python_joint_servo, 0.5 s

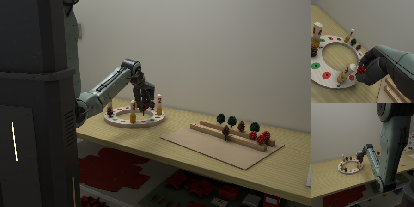R joints 21 -4 120 10 -71 -12, 547 -124 102, 15 -2 -99, 98 -14 16, 26, tips 19 34 148, 30 78 149, 8 79 150, -13 52 68. Torso joints 647. Base. Camera -813 -559 506, 93 26 -26, 27 -96 1
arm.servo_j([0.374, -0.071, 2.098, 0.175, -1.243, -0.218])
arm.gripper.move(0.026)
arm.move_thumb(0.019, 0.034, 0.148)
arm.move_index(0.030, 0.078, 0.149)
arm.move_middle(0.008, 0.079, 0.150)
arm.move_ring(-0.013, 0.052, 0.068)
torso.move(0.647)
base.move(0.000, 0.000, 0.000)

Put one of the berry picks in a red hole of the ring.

arm.servo_j([0.377, -0.081, 2.058, 0.186, -1.201, -0.230])
arm.gripper.move(0.011)
arm.move_thumb(0.020, 0.044, 0.146)
arm.move_index(0.030, 0.075, 0.149)
arm.move_middle(0.008, 0.073, 0.148)
